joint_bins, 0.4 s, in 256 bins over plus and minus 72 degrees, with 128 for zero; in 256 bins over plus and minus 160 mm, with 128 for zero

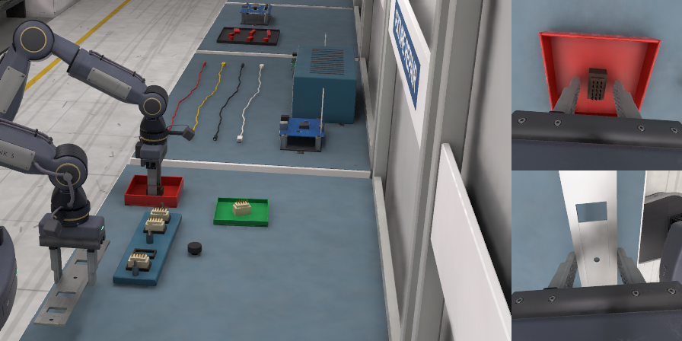R joints 23 -1 18 114 -21 67 -74, 342 -297 90, 0 0 -100, -98 22 0, 53. L joints -1 29 -5 89 -20 63 -6, 501 269 29, -1 0 -100, -21 -98 0, 46. Torso joints 417. Camera 470 -1727 886, 13 92 -38, 99 -13 3

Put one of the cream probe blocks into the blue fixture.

128 128 128 128 128 128 128 101 123 128 129 115 130 138 133 106 128
